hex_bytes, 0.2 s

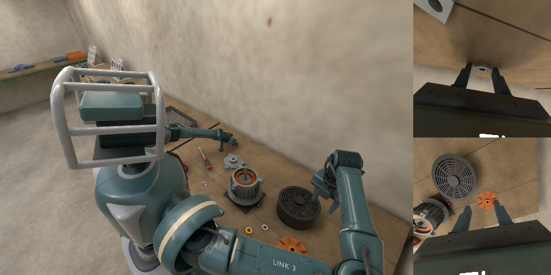R 347 617 372, -1 100 1, 51 1 -86, 50. L 109 853 1021, 48 74 47, -71 1 71, 45. Base. Camera 869, -6 61 79, 100 10 0

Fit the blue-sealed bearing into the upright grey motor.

8008008008008008008C37FC7FE7FA7F78017F5E92800800800
